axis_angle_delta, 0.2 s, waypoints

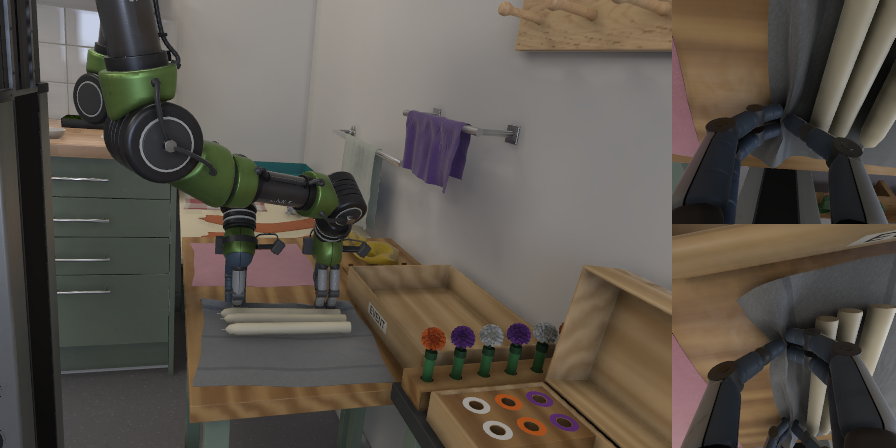R 436 7 14, 0 -4 -100, 0 -100 4, 0, tips 0 -8 142, 12 9 144, -12 10 144. L 271 10 14, 0 4 -100, 0 -100 -4, 1, tips 0 9 142, 12 -10 144, -12 -10 144. Camera 199 -919 455, 25 93 -28, 97 -23 10

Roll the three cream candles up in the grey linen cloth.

right position: 0.0 0.0 -0.2; rotation: -0.97 -0.22 0.13 0.5; gripper: 0.8; thumb: 0.0 -0.5 0.3; index: 0.0 0.2 0.2; middle: 0.0 0.3 0.2
left position: 0.0 0.0 -0.4; rotation: -0.99 -0.11 -0.03 0.9; gripper: 0.8; thumb: 0.0 0.4 0.4; index: 0.0 -0.2 0.2; middle: 0.0 -0.3 0.2
